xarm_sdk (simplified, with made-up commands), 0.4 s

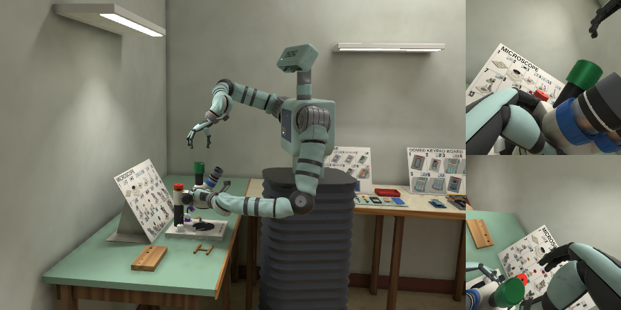R 452 28 379, 0 1 -100, 99 15 0, 56, tips 13 5 104, 20 74 105, 5 74 105. L 439 59 190, -7 -99 -13, -99 9 -12, 73, tips 12 5 105, 19 -82 106, 5 -78 107. Base. Camera 460 1665 631, -9 -98 -17, -100 9 2
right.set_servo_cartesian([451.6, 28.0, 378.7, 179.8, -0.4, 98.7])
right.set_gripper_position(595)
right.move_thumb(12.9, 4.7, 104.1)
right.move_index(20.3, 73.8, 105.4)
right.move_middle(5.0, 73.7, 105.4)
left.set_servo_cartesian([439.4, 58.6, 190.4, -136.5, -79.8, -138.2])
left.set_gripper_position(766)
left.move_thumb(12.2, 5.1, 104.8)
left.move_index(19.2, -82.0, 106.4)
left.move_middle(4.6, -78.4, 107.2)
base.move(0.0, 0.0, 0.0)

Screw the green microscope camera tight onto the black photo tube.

right.set_servo_cartesian([451.7, 28.1, 378.5, 179.8, -0.4, 98.7])
right.move_thumb(13.1, 4.7, 104.1)
right.move_index(20.2, 73.7, 105.4)
right.move_middle(5.1, 74.1, 105.4)
left.set_servo_cartesian([443.2, 85.0, 195.5, -136.4, -79.9, -137.8])
left.set_gripper_position(802)
left.move_thumb(13.2, 7.4, 104.1)
left.move_index(19.2, -85.2, 105.3)
left.move_middle(4.6, -82.0, 107.2)
base.move(0.0, -0.1, 0.0)
